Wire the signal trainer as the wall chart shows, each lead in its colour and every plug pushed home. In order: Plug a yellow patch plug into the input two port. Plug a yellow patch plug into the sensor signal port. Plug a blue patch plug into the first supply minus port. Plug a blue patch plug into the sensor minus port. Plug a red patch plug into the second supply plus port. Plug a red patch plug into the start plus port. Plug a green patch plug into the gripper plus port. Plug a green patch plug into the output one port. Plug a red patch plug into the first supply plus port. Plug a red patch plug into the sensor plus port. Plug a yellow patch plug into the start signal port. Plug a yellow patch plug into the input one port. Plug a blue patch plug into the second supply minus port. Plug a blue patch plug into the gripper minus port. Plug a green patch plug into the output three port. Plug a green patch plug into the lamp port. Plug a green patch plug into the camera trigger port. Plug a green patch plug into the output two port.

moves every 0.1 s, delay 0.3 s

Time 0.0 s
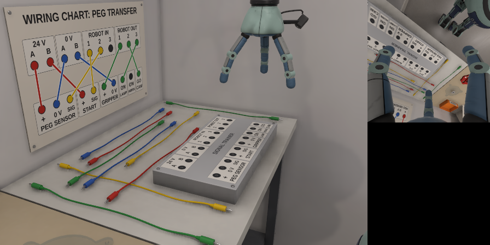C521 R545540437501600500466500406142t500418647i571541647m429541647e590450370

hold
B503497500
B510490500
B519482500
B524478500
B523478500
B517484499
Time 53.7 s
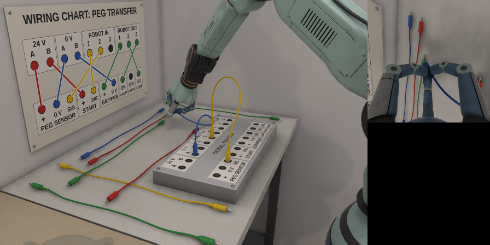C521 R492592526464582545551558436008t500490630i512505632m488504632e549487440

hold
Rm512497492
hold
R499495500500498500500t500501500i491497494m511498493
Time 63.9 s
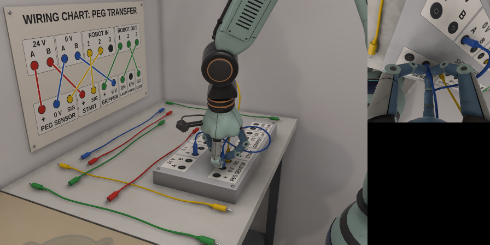C521 R526590432508597521536478591010t500486633i511506632m489506632e562457396

R500501500t500514491i485491487m515491488
R500502500t500513492i486492489m514492489
R500504500t500512492i487493490m513493490
R500506501t500511493i488493491m512493491
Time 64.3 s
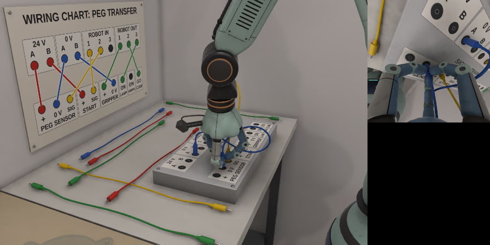C521 R526590432508597521536478591007t500487633i510505632m490505632e562457396

R501508502t500510494
R501509502i489493492m511493492
R501508501m512493492
R501507501t500510494i488493491
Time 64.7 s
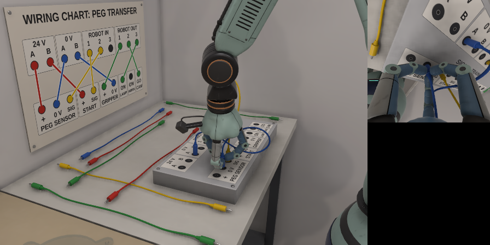C521 R526591432508598521536478591007t500488632i510506632m490506631e561457396

Rt500511493i487492490m513492490
R501507502t500512493i486491489m514491489
Ri485491489m515490489
Rt500513492i484490488m516490488
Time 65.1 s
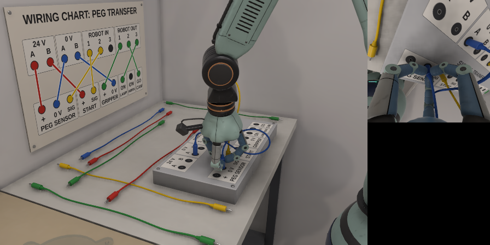C521 R526592432508598521536478591007t500488631i510506631m490507631e560457397

Rt500514492i483489487m517489487
R501503501
R501499501t500513492i484490487
R501498502t500508494i489493491m511493491
R500497501t500498498i500500497m500500497
R500489501t500491501i508505501m492505501
R500477500t500495500i506504501m494504501
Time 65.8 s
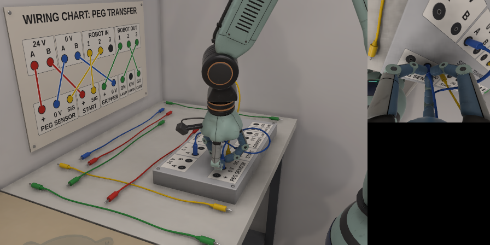C521 R526592432508598521536478591007t500488633i510506632m490506632e561457396

R501464499t500484502i516509502m484509502
R500454500t500495500i506503501m494503501
R500446500t500488501i513507504m487507504
R499440500t500489508i518510514m482510514
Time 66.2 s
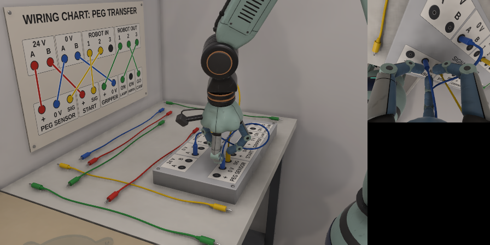C521 R526585432508597521536478591020t500481633i515509632m484509632e565455394

R493438499497502499500t500481513i517510513
R484444499493504498500t500490507i506504504m494503504
R465464498488505498500t500495504i501501501m500500501
R448488497484506499500t500501500i495497494m506497494
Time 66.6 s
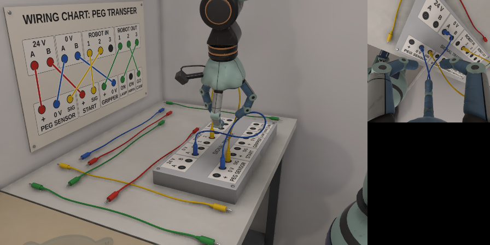C521 R525556432508598520537479591065t500463641i536521644m463521644e584450384

R441510496482505502500t500507493i495497494m505498494
R441524496481504504500t500514487i491494489m509495489
R443529496482503507500t500511489i490494492m510494492
R443531496482502509500t500507494i491495495m509494495
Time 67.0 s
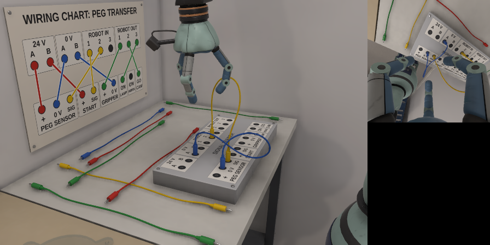C521 R508547430510600501543495590064t500459645i534520642m466520642e575452389

R446534495483502511500i491495498m509495498
R449538493484501512500i495497500m505497500
R456544491485501513500t500502500i496497500m505498500
R463551489486501514500t500505500i496498500m504498500
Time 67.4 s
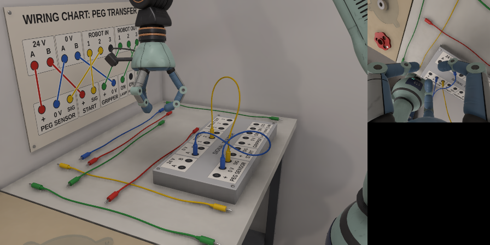C521 R483559427500597474545523586038t500472633i523514633m477513633e554462402

R473554487489501514500t500506500
R482552486491501512500t500505500i498499500
R489544488495501508500t500501500
R494536491t500502499i496497498m504497498
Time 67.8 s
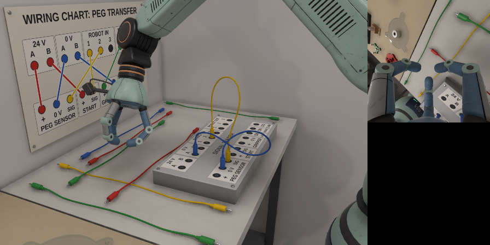C521 R464581420481586452538551577025t500477633i517510633m483510633e536478413

R497525493t500502500i499500500m499500500
R498517495t500503499i496498498m503498498
R499509497t500501501i502501501m498501501
R500505498
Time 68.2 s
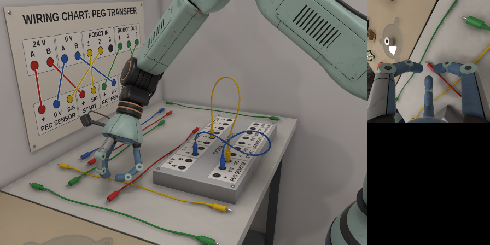C521 R460595416475582449535557574020t500479632i515509632m485508632e531485416

hold
hold
hold
hold
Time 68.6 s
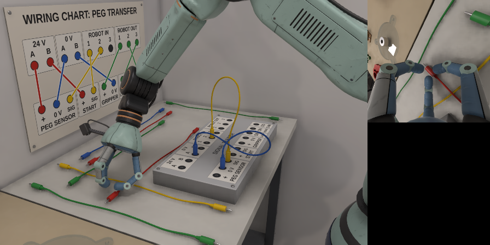C521 R460599415475582449535557574022t500481633i516509633m484509633e529487416

hold
R505502499499500500500
R508505498499500499500
R506509498
R502512499
R500511500
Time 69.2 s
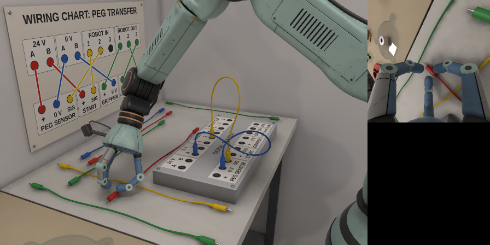C521 R461600415475582448535557574022t500481633i516509633m484509633e529487416

R500507500
hold
Rt500506500i496499501m504500501
Rm504500501
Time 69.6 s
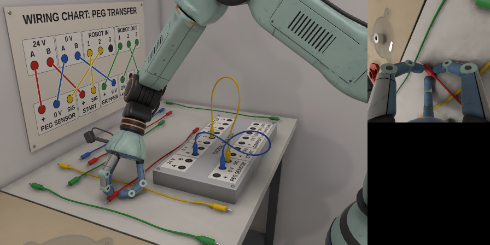C521 R462603414476582448536557574021t500481633i516508632m483508632e528489417

Ri495499500
Rt500500499i495499499m505500500
Rt500501499i497500499m502501499
Rt500503498i496499497m504499497
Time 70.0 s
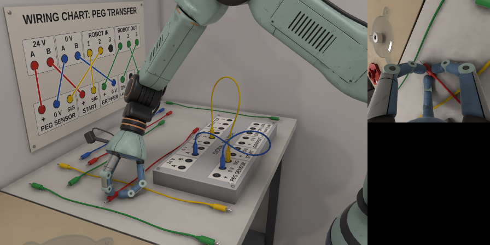C521 R462604414476582448536557574014t500485633i514506633m486506632e528489417

hold
R500499499t500503499i496499498m504500498
R500494500t500503499i495499497m505499498
R501486503i494498497m506499497
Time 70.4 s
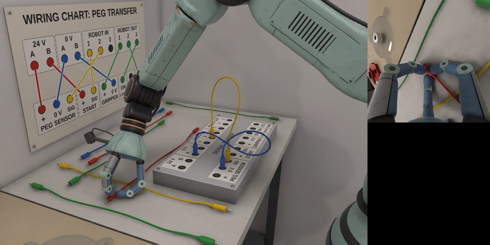C521 R462604414476582448536557574011t500486632i512505632m487505632e528489417

R503480506t500502499i493498496m507498496
R503477506i492497495
R502478505m508497495
R501487503t500502499i491497494m509497494
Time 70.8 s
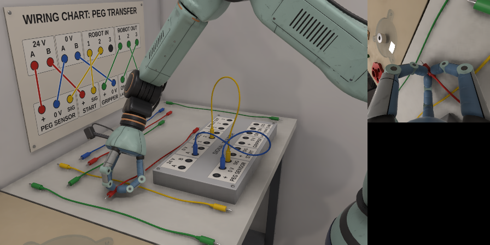C521 R463598415476582448535557574009t500489631i512505632m488505632e530486416

Ri490497493m510497493
R500500500t500503499i489496493m511497493
Ri489496492m512497492
R500498500t500502500i489497493m511497493
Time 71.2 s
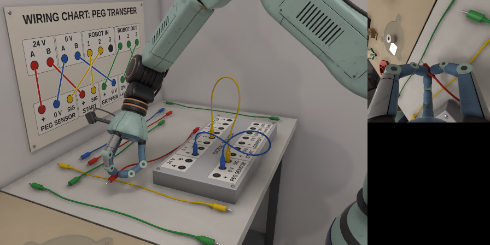C521 R463592417476582448536557574008t500490630i512505632m487505632e533483416

R500490500505500497500t500501500i490497493m511498493
R501481499511501493500t500500501m510498494
R505476500519501488500i490498494m510499494
R510477502525502484500t500499501
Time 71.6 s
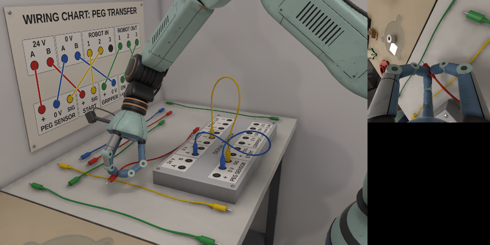C521 R463592417476583449536556574008t500491630i512505632m487505632e533483416

R515481505529503483500
R518487507530502483500t500499501
R520492509529502482500
R521495509529503482500
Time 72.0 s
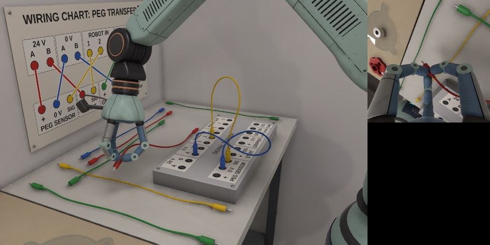C521 R467582419492597477545524586008t500490630i512505632m488505632e537474406

R522497509530503482500
R522500510530502482500i490499494
R522502510529502482500
R524503511528503483500
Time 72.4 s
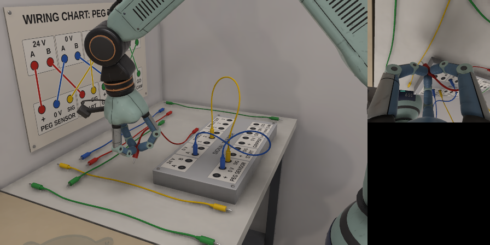C521 R477579424517596520548474584008t500489631i512505632m488505632e537471397

R534503518518502489500m509499494
R543505524508500495500
R541507524
R531510519
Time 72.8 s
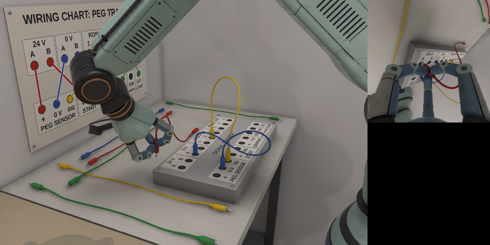C521 R488579430539574555540433563008t500489631i512505632m488505631e530477391

R518511512t500499501
R509510508t500505497i495496497m505497498
R504507505
R502503502
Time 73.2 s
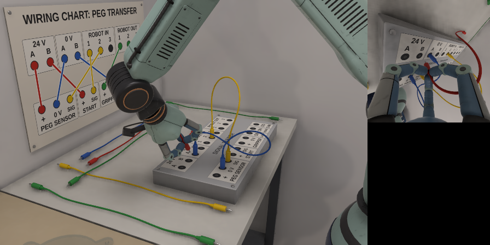C521 R503582440540571557538430560005t500489632i508505630m491505629e534473394

Rm506497497
Rt500505497i494497496
hold
hold
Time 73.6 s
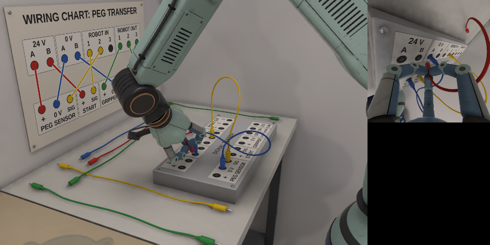C521 R505585442540571557538430560004t500489632i509505631m491505630e534474395

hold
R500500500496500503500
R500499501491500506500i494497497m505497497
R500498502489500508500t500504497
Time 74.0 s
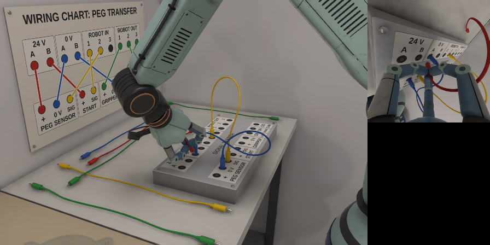C521 R505585441541571557538430560004t500490632i509505631m491505631e534474395

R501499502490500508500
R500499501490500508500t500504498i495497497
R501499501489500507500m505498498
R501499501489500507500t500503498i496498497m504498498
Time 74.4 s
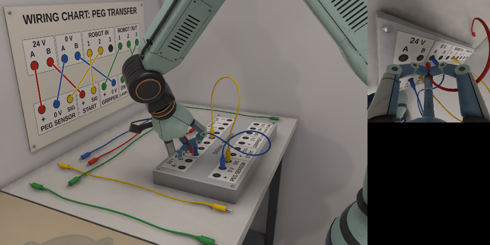C521 R505585442534581548544442568004t500490632i508505632m491505631e539470397

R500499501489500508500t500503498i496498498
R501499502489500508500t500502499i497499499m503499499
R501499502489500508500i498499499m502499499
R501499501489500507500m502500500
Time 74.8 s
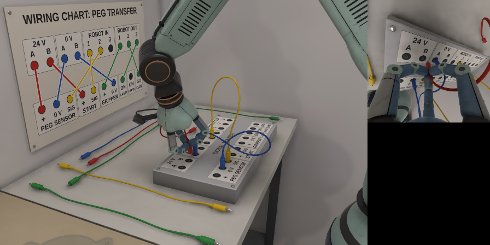C521 R505585441523592532550461577004t500490632i509505632m491505632e547465399

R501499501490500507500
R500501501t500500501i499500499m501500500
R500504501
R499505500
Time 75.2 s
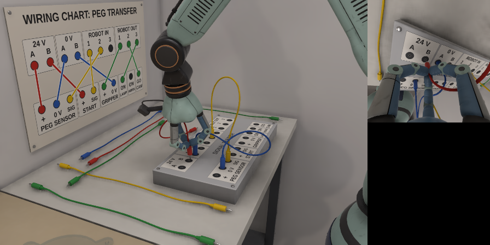C521 R505585441514597518553477582003t500491632i509504632m491505632e551463401

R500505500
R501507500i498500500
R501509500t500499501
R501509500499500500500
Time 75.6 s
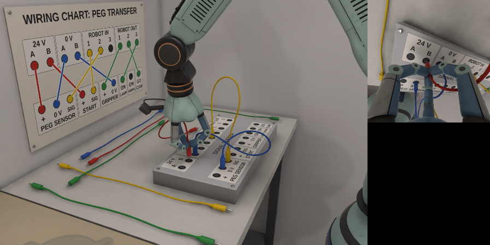C521 R505586441511598515553481583003t500492631i509505632m491505632e551463402

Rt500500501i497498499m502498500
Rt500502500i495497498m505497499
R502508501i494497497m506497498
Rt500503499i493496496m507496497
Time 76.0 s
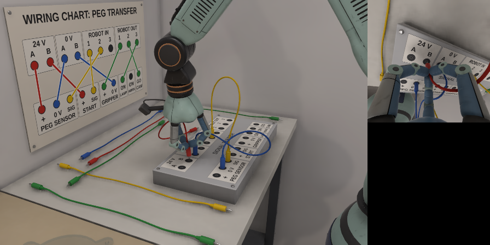C521 R505586441510598515553482583003t500492630i509505631m491505631e551463402

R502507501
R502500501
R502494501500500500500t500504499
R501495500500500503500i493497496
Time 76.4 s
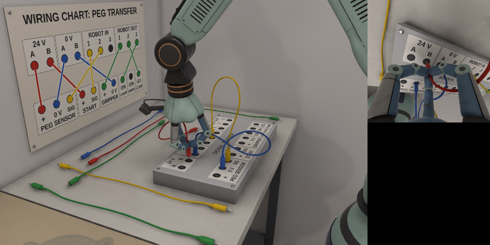C521 R505586441510598514553482583003t500492630i509505631m491505630e551463402

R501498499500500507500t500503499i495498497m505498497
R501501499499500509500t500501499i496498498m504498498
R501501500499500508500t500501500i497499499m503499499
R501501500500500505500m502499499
